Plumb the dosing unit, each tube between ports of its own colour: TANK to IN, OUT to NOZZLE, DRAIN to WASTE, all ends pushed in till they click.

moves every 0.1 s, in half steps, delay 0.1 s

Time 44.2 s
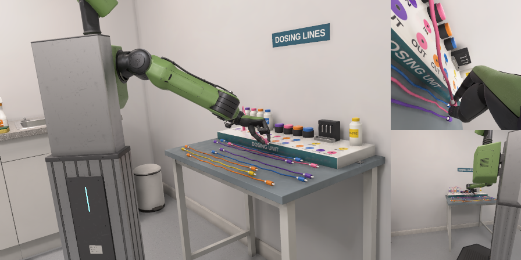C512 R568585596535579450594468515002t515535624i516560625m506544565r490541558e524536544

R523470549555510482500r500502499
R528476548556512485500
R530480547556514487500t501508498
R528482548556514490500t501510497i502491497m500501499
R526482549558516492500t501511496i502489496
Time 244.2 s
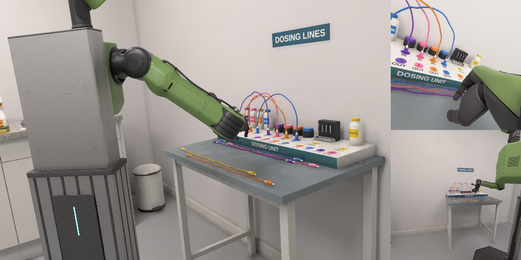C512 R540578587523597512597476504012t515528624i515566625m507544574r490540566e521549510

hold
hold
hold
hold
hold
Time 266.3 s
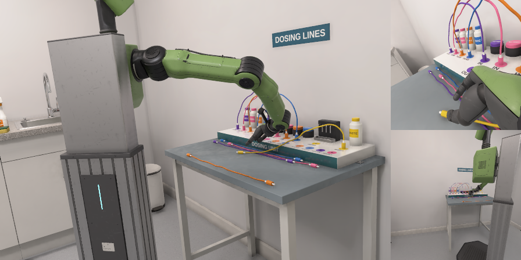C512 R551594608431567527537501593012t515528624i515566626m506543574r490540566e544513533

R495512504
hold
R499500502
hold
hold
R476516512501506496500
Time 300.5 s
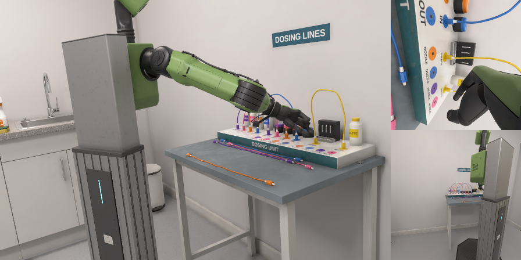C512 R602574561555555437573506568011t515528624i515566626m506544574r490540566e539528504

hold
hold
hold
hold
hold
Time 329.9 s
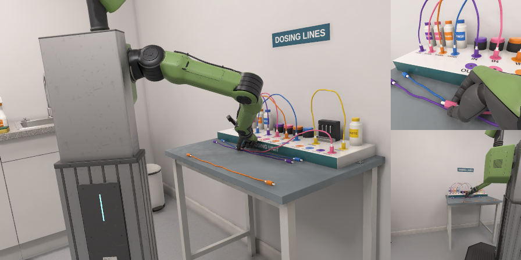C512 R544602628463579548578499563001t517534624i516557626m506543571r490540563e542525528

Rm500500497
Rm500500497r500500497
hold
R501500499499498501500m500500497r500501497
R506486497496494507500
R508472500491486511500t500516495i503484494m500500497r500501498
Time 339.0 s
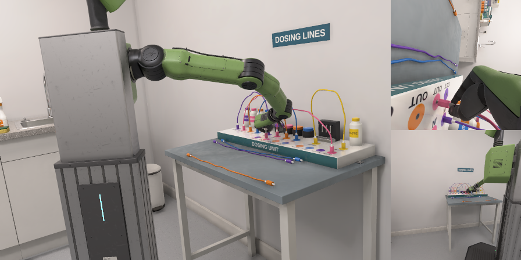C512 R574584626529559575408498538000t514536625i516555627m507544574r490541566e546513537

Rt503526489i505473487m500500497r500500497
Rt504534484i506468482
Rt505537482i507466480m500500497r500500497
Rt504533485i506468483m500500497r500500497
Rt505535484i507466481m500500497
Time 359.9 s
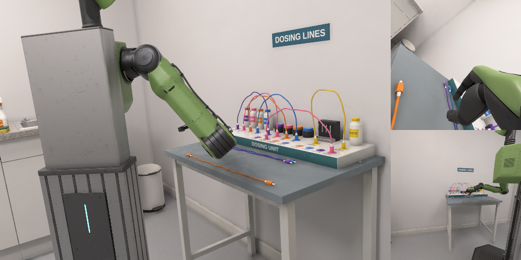C512 R505581612530585543493457590011t515528624i515566626m506543574r490540566e512561499

hold
R498500499
hold
hold
R501500498
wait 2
R518502495493506499500
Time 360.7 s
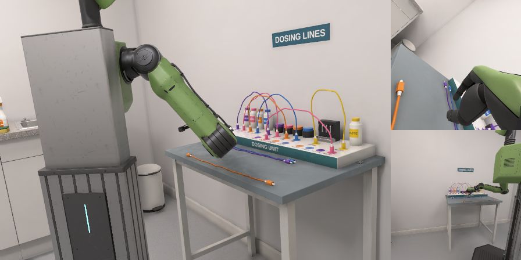C512 R505581612530585543493457590011t515528624i515566626m506543574r490540566e513560499

R540504488486516498500
R569506479479530497500
R592508469473540495500
R604508461473546492500
R608508456474548490500
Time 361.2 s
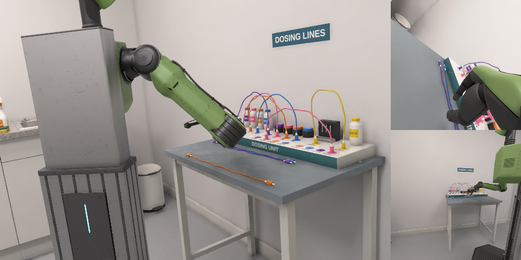C512 R523583605541589517516474595011t515528624i515566626m506543574r490540566e523552503

R607510451475548489500
R606510447477548487500
R603508441478548486500
R598506437478548486500
R598506437478548486500
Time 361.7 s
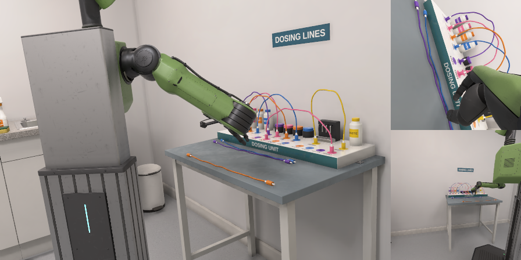C512 R550585589550584480553489584011t515528624i515566626m506543574r490540566e531544506

R601506440479548487500
R606512444481546488500
R610518445482542490500
R606524447485538492500
R593528452488530495500
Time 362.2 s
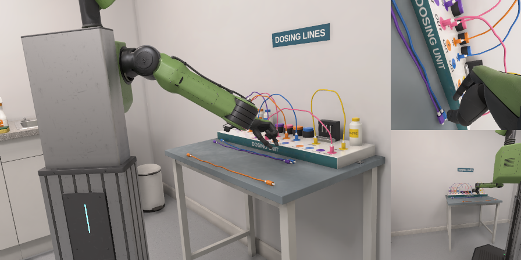C512 R576589574543574448581494559011t515528624i515566626m506543574r490540566e533543511

R559538467494518500500
R524544481499504504500
R504532493502498504500
hold
hold
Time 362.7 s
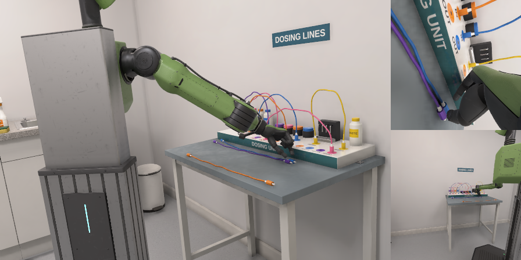C512 R584597569538574444585497553011t515528624i515566626m506543574r490540566e531545512

R499500502
hold
hold
R499498502
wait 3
R479488508500490500500
R454474518498478499500
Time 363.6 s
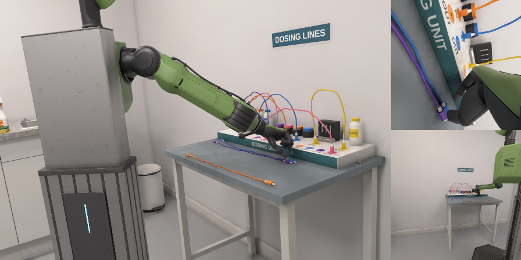C512 R584597569538574444585497553011t515528624i515566626m506543574r490540566e531544511

R425462527500462497500
R407458533501452498500
R402464536502446501500
R408476541503446505500
R416488546506446508500
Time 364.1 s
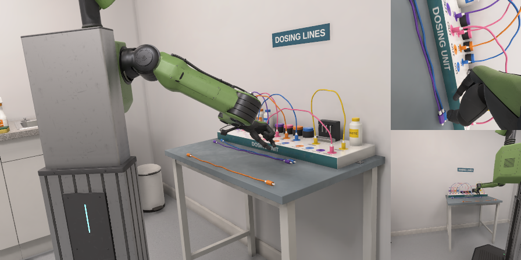C512 R564587577556574463559496581011t515528624i515566626m506543574r490540566e535535504

R421494553511448512500
R420496560515450513500
R416496565518450516500
R406492561520456517500
R397486556522462517500
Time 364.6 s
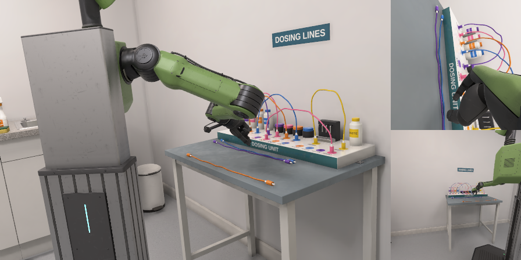C512 R543586593557582498518489598011t515528624i515566626m506543574r490540566e535534501

R390480552524466518500
R390480547525470520500
R394486545527474521500
R401490543530478521500
R420494536527484518500
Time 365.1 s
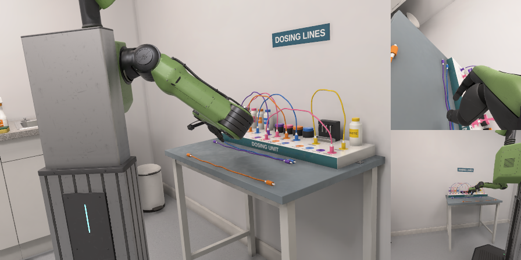C512 R515582607540587530496469595011t515528624i515566626m506543574r490540566e520554500

R444496528519490514500
R471498515512494508500
hold
hold
hold
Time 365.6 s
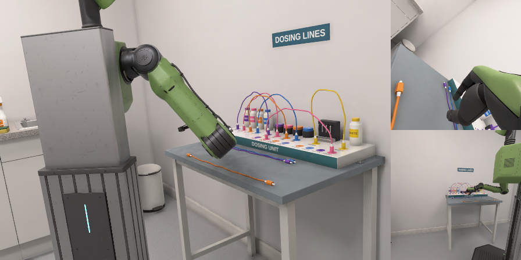C512 R505581612530585543492457590011t515528624i515566626m506543574r490540566e513560499

hold
hold
hold
R498502499
hold
hold
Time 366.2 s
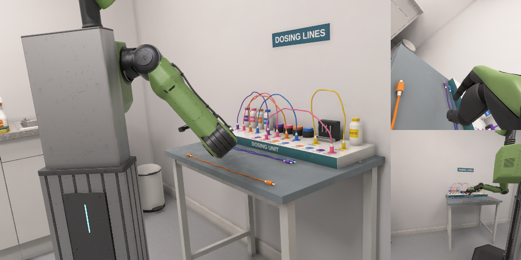C512 R505581612530585543492457590011t515528624i515566626m506543574r490540566e512561499

hold
R519502493493508499500
R542504486486518498500
R571504477479530497500
R592506469476540494500
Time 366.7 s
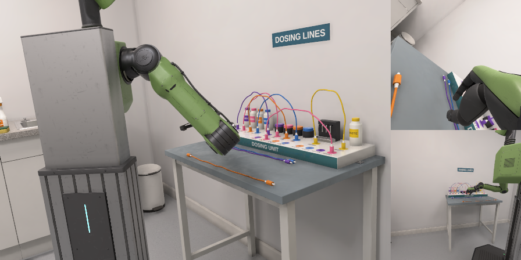C512 R513582609535588532502465594011t515528624i515566626m506543574r490540566e518556501

R605508462473546492500
R606510458474548490500
R606510452475548489500
R604510445477548487500
R601508440477548487500
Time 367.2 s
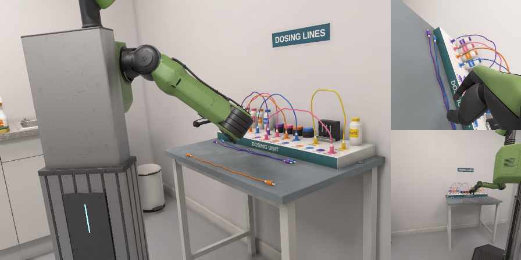C512 R540585596548588495539484591011t515528624i515566626m506543574r490540566e528546505

R597504439478548486500
R597504439478548486500
R601506440479548487500
R607514442481546488500
R610518445482542490500
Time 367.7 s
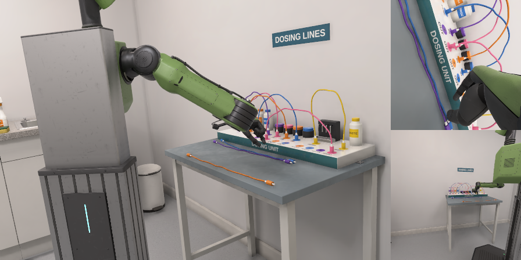C512 R565587580547578459572493569011t515528624i515566626m506543574r490540566e532543509

R606524447485536492500
R593528452488530495500
R559538467494518500500
R524544481499506504500
R504532493502500504500
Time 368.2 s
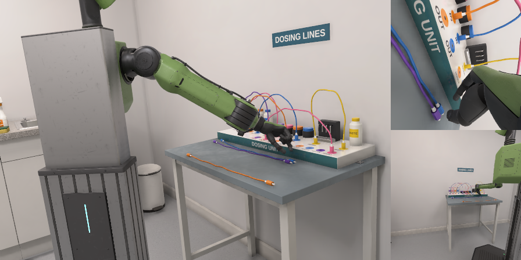C512 R584595569537573443585497552011t515528624i515566626m506543574r490540566e532544512

hold
hold
R499500502500498500500
R496500502500500500500
R476496503499508504500
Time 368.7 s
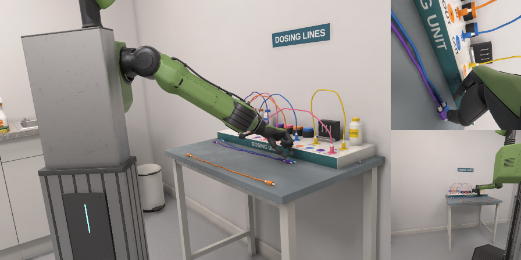C512 R584597569537574444585497552011t515528624i515566626m506543574r490540566e531545512

R452492506499516507500
R438490510499520510500
R441490509499520510500
R463492505499512507500
R486496501
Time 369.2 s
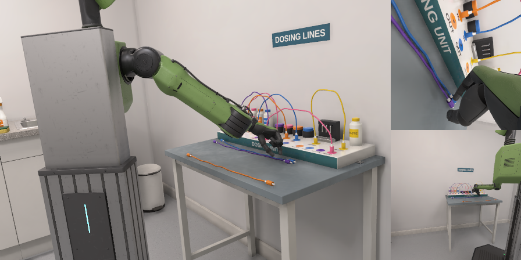C512 R571595571524576439592503540011t515528624i515566626m506543574r490540566e528550517

hold
hold
R510516506503500503500
R518532510503500505500
R517536507503500505500
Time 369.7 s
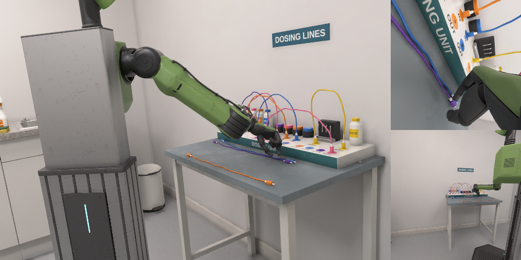C512 R572598572522577440592505540011t515528624i515566626m506543574r490540566e527552518

R509526502
R491514495
R477506487
R471504482i500499499
R472502481i500498499
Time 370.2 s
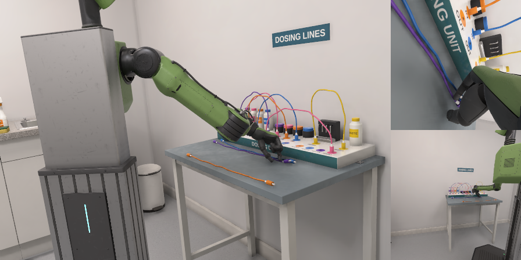C512 R570601570521578441591505540012t515528624i515567626m506543574r490540566e526553516

R479496487
R487488494498500499500
R491472495497502497500i500499500
R493460496497502495500
R494468498
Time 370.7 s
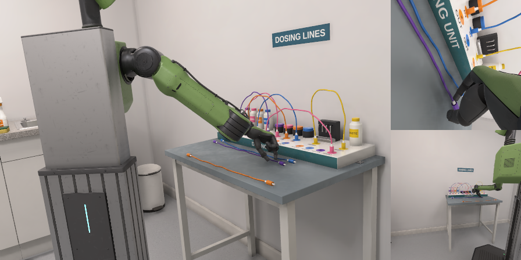C512 R567596568523576439592503539011t515528624i515565625m506543574r490540566e527551514

R497486497498500499500i500501500
hold
hold
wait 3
R502498501
hold
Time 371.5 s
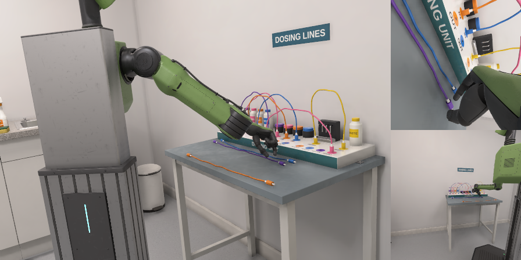C512 R566595568524575439592503539011t515528624i515565625m506543574r490540566e527550514

hold
hold
R526508488502502494500
R551514478505504488500
R543512482
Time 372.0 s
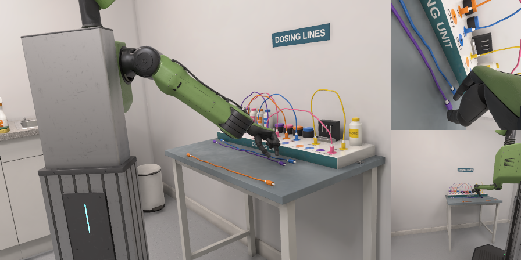C512 R572596566526575439593499538011t515528624i515565625m506543574r490540566e529548512

R517504493
hold
hold
hold
R501500498
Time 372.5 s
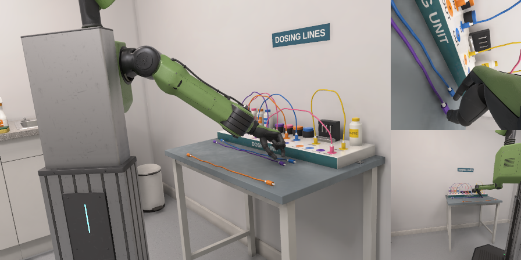C512 R574597565526575440593497538011t515528624i515565625m506543574r490540566e529548512

R502510494
R505526486502500501500
R505532486
R504526490502500501500
R501516496502500501500
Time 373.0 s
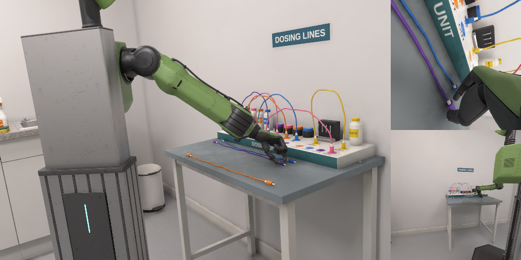C512 R575602562526576441593498537011t515528624i515565625m506543574r490540566e528548510

hold
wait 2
Rt501503500i500497500
Rt501504500i500496500
hold
Rt501504500i500495500
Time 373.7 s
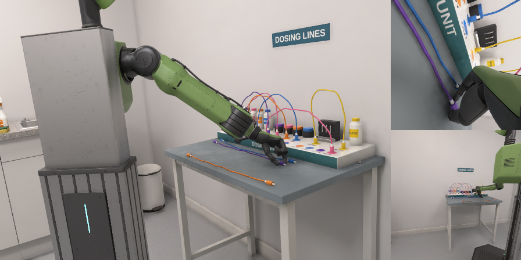C512 R575602562525576441593498537008t514531624i515564625m506543574r490540566e528548510

Rt501504500i501495500
Rt501504500i501495500
Rt501504500i501494500
Rt501500500i501497499
Rt501506498i501491497m500500499r500500499
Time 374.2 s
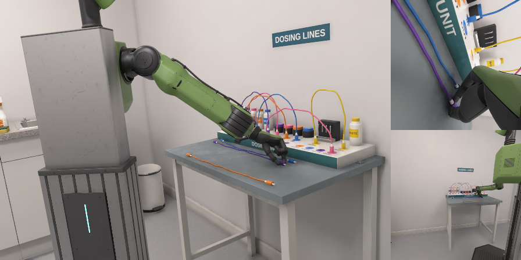C512 R575602562526576441593498537003t514534625i515560627m506543574r490540566e528548510

Rt502513495i503485494m500500497r500500497
Rt502517494i503483493
Rm500500497r500500497
Ri503483494m500500497r500500497
Rm500500497
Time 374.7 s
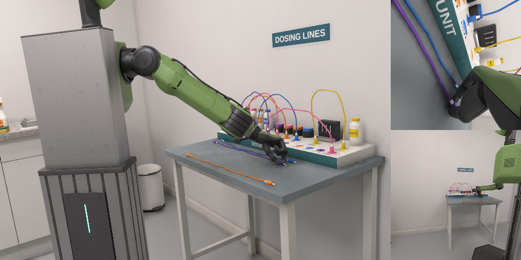C512 R575602562526576441593498537001t515535624i516558625m506544571r490540563e528548510

Rm500500497r500500497
hold
Rm500500497r500501497
R499502502
R499482502498502499500
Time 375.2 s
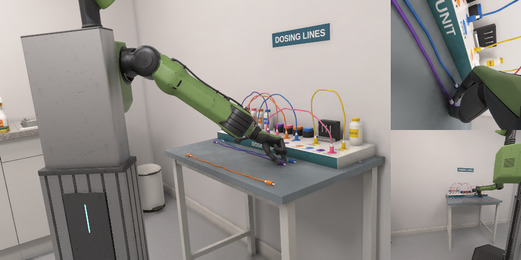C512 R575602562526576441593498537001t515535624i517559626m506544566r490541558e528548510

R499454507498502493500m500500497r500501498
R500420527512506484500t502514496i501486495
R500398548530512478500t502508498i500491497m500501498
R499402558541516478500t502507498i500493497r500501499
R501420557547518480500
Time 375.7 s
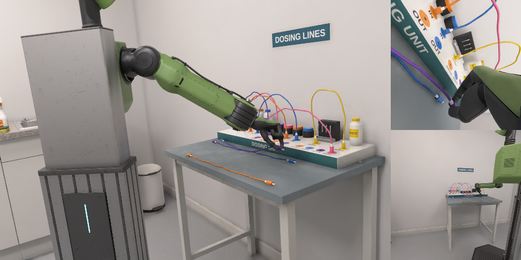C512 R575583571532581452594479528002t515534624i516559626m506544563r490542556e533542513

R505434552551516481500i501493498r500501500
R505434549553516482500
R504434544551514484500
R502434540547514486500
R503448532539510489500
